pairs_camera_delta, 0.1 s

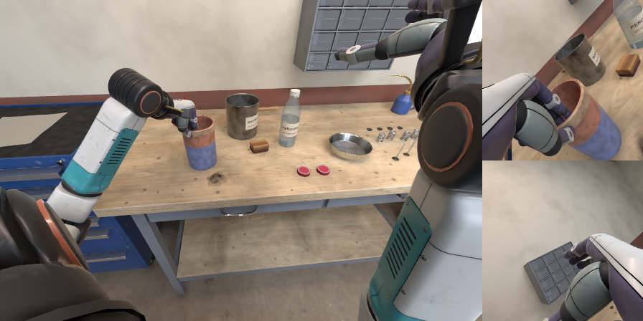R 192 -177 267, -32 -50 80, 84 -55 -1, 93, tips 15 -10 122, 21 103 119, 4 105 123, -13 105 119, -28 102 98. L -149 -87 583, 5 62 78, -24 77 -60, 4, tips 15 -35 122, 24 -54 121, 6 -53 123, -9 -31 78, -18 -32 71. Camera 454, 0 -78 -63

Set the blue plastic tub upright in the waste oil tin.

L: grip=-4 thumb thumb_x=+2 thumb_y=-17 thumb_z=-6 index index_x=-2 index_y=+5 index_z=-2 middle middle_x=-1 middle_y=+8 middle_z=-4 ring ring_x=+0 ring_y=+1 ring_z=-4 little little_x=+2 little_y=+1 little_z=-4
